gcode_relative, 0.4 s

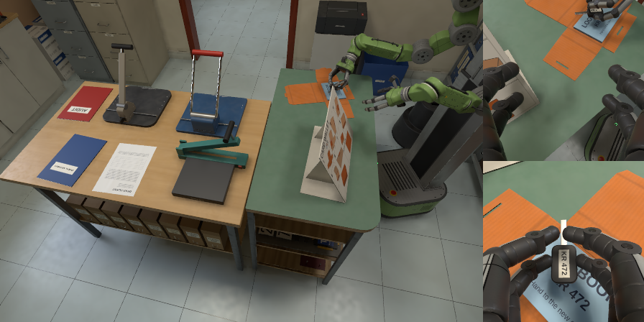R 567 -234 71, 60 48 -64, 63 -78 1, 2, tips 18 -11 143, 18 7 141, -18 21 146, -18 -20 146. L 498 46 190, 37 -64 -67, -87 -50 0, 92, tips 18 54 147, 18 -54 147, -18 -54 147, -18 54 147. Base. Camera 1182 958 1075, -3 -61 -79, -99 14 -6

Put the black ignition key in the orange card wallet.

T1 G91 G1 X-3.5 Y-2.6 Z-27.1 A0.0 B0.2 C0.3 S1.8
T2 G91 G1 X0.5 Y-0.1 Z-0.2 A0.0 B0.0 C0.0 S92.6
